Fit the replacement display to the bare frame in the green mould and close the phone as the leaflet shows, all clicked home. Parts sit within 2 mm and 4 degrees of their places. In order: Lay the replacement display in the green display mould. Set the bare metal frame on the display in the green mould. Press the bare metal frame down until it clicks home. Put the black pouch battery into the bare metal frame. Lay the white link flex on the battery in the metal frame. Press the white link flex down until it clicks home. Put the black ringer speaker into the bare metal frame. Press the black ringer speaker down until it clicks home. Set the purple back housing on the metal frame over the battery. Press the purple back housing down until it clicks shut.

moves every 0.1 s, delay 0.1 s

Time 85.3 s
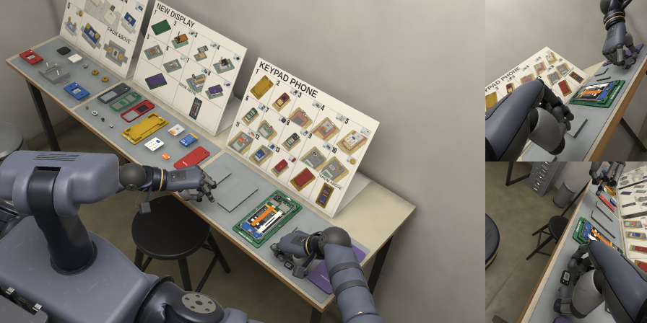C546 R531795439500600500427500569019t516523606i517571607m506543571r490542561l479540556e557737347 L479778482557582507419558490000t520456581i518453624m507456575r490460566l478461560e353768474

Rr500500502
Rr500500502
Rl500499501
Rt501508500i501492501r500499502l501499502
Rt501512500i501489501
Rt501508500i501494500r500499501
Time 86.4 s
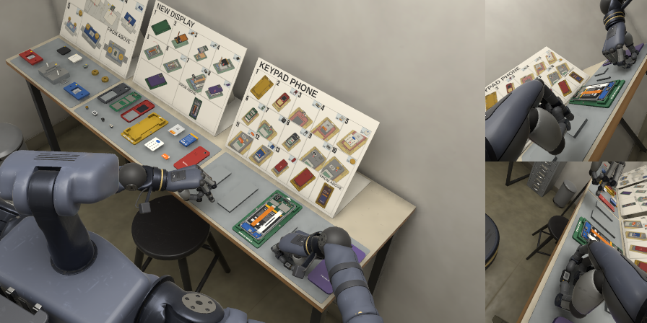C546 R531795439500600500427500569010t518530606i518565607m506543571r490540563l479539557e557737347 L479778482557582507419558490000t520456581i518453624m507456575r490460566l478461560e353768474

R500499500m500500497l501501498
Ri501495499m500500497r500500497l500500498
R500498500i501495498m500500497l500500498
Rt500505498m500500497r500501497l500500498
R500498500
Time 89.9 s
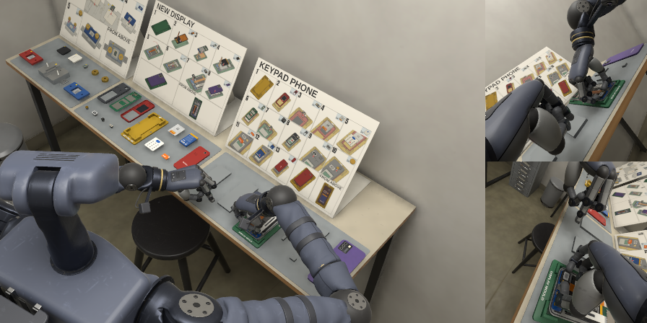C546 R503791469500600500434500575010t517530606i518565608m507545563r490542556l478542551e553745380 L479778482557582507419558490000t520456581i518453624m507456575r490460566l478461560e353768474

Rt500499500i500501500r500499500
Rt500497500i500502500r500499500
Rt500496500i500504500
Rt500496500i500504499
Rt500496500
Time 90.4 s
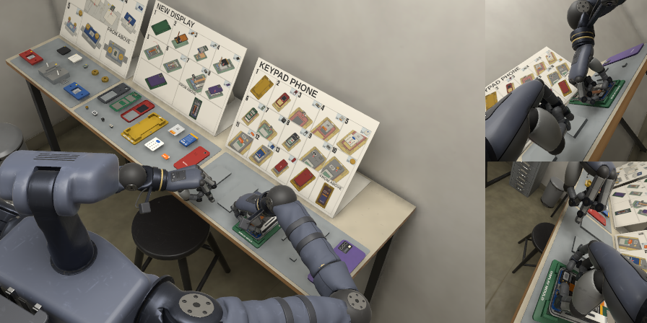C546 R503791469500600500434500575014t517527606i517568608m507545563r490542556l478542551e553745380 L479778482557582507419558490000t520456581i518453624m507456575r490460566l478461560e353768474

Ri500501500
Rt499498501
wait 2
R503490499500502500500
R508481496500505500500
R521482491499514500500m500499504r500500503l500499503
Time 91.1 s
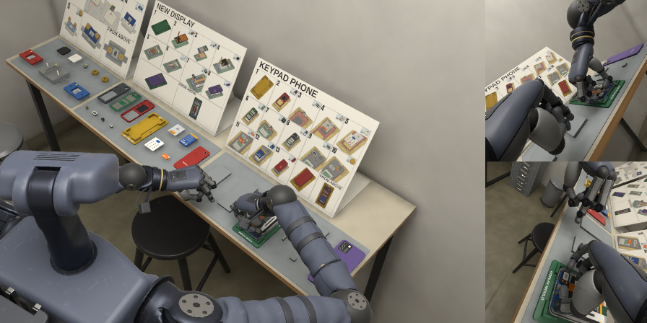C546 R504789468500600500435500576018t517524607i517570608m507545563r490542556l478542551e553744379 L479778483557582507419558490000t520456581i518453624m507456575r490460566l478461560e353768474

R535489485498524500500t500501500m500498507r500499504 L501500499500500501500
R542494482497529500500m500499507r500497504l501498506 L509501495500500503500
R543495481497530500500m500500506r500499506 L519502490499500506500
R543495481497529500500m500501504l500500503e505486471 L528503487499500509500
R543495481497529500500m500501503l500500502 L532504485499500510500
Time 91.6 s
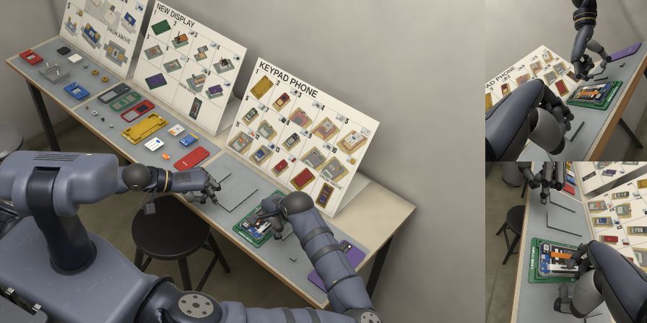C546 R522783461499600496473503596017t517524607i517570608m507543571r490539562l479539557e558738365 L482779480554584506416554490000t520456581i518453624m507456575r490460566l478461560e359770475

R543494482497530500500r500500502l500500502 L531505484499500509500
R542494482497530500500 L527504485499500508500
R542494481497530500500r500500501 L522504487500500507500
R542495481497530500500 L517504489500500505500
R541495482497528499500 L515504490500500504500
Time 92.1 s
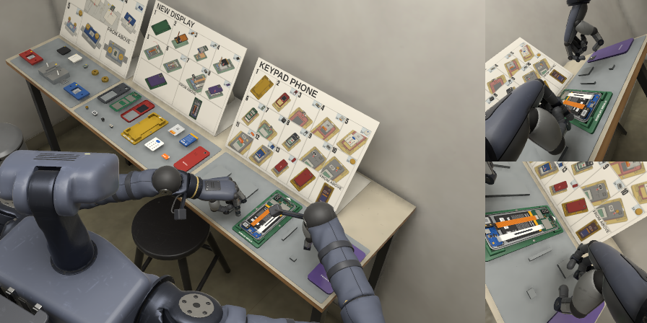C546 R545780450495600493529509595017t517525607i517570608m507544574r490540566l478539559e559733352 L498782472539592505409539489000t520456581i518453624m507456575r490460566l478461560e381772477

R539495484497526499500 L513503492500500504500
R531495487498521500500 L508501495
R521497491499515500500
R509499496499508499500
R502499499
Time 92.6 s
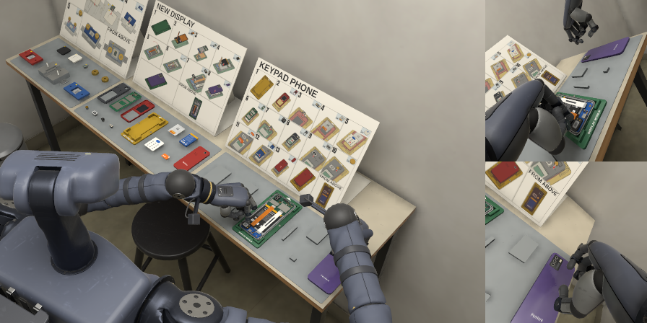C546 R564778442491599492567512573017t517525607i517570608m507544574r490540566l478539559e559730347 L503783469534594504407534489000t520456581i518453624m507456575r490460566l478461560e389772476

hold
hold
hold
Rt501497504i499504506m499499505
Rt501488513i500515515m499503522
Rt500475517i501528516m498526543
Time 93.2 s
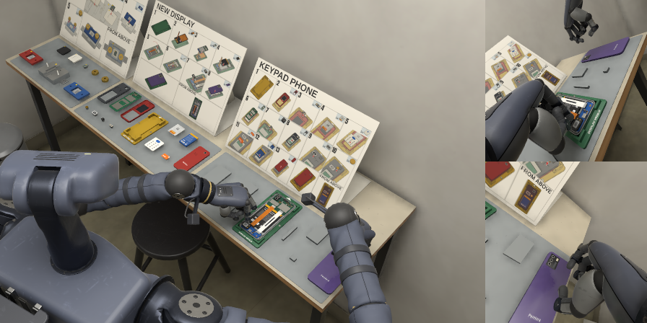C546 R565778442492599491569512572020t517523610i517573613m506543578r490540566l478539559e559730347 L503783469534594505407534489000t520456581i518453624m507456575r490460566l478461560e389772476

Rt499469511i506528508m500552543
Ri506518500m500555525
Rt498489499i505507499m502534506
Rt499496499m501516500
hold
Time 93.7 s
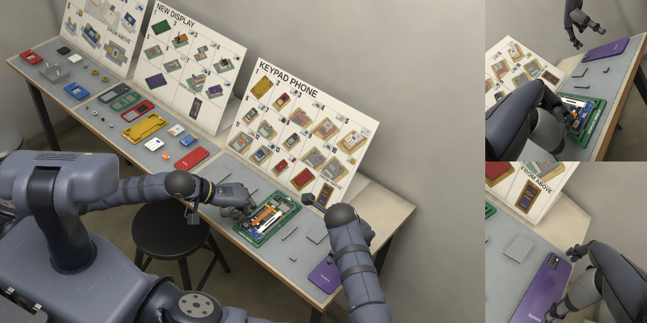C546 R564778442492599491569512572096t515489623i523606624m506602626r490540566l478539559e559730347 L503783469534594505407534489000t520456581i518453624m507456575r490460566l478461560e389772476

R501502501t500505501i500493501m500496500
R505508505i500495501m500496499
R509515509t500505501i500494501m500496500
R510520511t500505500i500496500m500495500
R509520509t500504501i500498500m500498500e500504508
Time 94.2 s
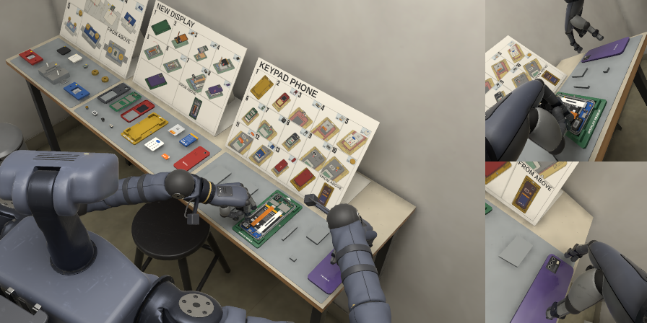C546 R567782445492599491569512572090t516494624i524599626m506601625r490540566l478539559e559732349 L503783469534594505407534489000t520456581i518453624m507456575r490460566l478461560e389772476

R503516503t500508501i500497500m500496500r500500498l501500498
R497510496t500501500i500499500m501500500r500500501l501500500
R489506488t500504500i500498500m500497500r500500499l500500499
R483501483t499498500m500499500r500500501l500500501
R479500478t499497499i500501500
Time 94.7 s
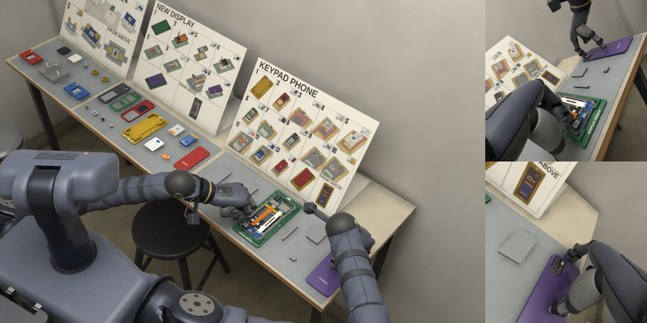C546 R566789443492599491569512572080t516501625i523595626m506597625r490540565l479539559e558733349 L503783469534594505407534489000t520456581i518453624m507456575r490460566l478461560e388772476

R477500475
R476500475i500501500
R477500476
R480500479
R485499484500499501500
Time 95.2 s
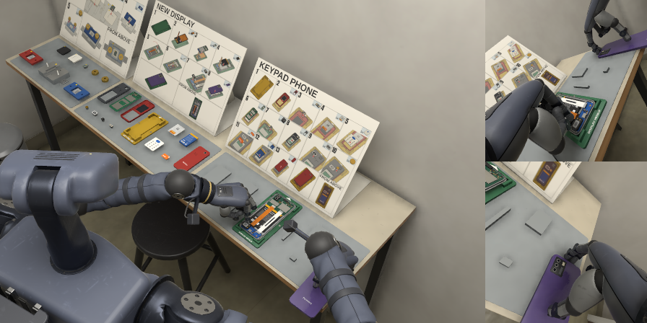C546 R553789430492599492569511572084t515497624i524597625m506596625r490540566l479539559e557729338 L503783469534594504407534489000t520456581i518453624m507456575r490460566l478461560e388772476

R491494492500496501500
R495489497500492501500
R495491497501483500500
R493496493502474500500 L500501500
R492499490503470500500 L499505500
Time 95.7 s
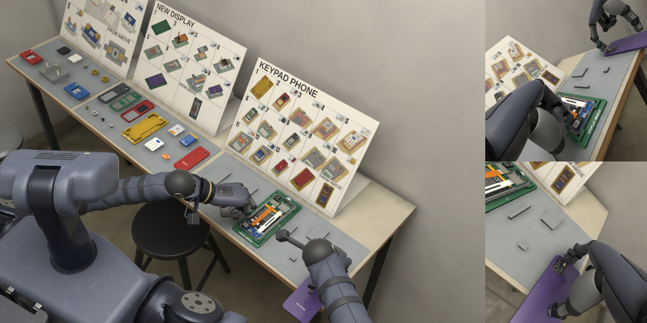C546 R549785426494599491553511584084t515497624i523597625m506596625r490540566l479539559e555725331 L503783469534594504407534489000t520456581i518453624m507456575r490460566l478461560e388772476

R491499490503469500500 L499510500
R491499490503469500500 L500513500
R491499490503469501500 L500513501
R491499490503469501500 L499513501
R492500490503469500500 L499517501i499499500
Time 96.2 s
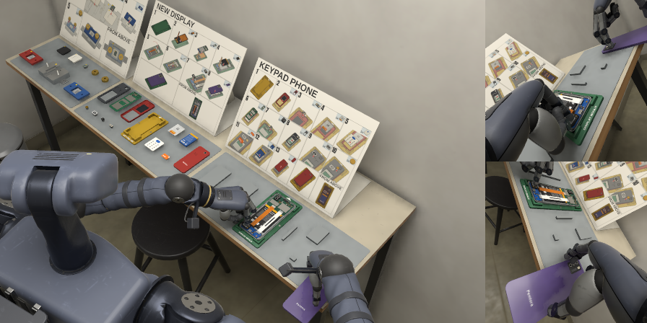C546 R544785420498600494497506600084t515497624i523597625m506596625r490540566l479539559e552719322 L503787469535593505407536490000t520456581i518453624m507456575r490460566l478461560e387773475

R492501491503468500500 L500517501
R493501492503468501500 L500516502
R493501492502469501500 L500509502499500503500i499498501e500498503
R494500493502472500500 L500500502
R495500495502478500500 L501493502
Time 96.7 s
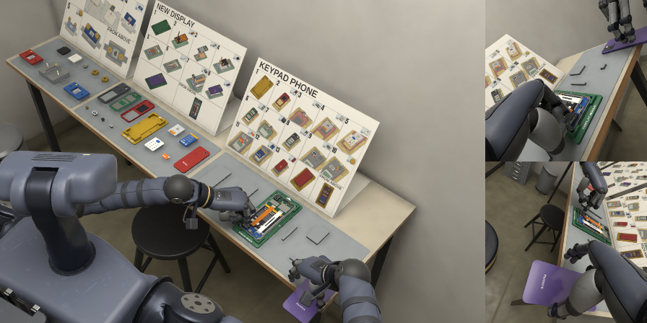C546 R539785415500600499442501582084t515497624i523597625m506596625r490540566l479539559e551718321 L502787469535593504407536490000t520456581i517451625m507456575r490460566l478461560e387773475

R496500496501484500500 L501487501i500501500
R497499496500492500500 L500489499
hold
R500500500
hold
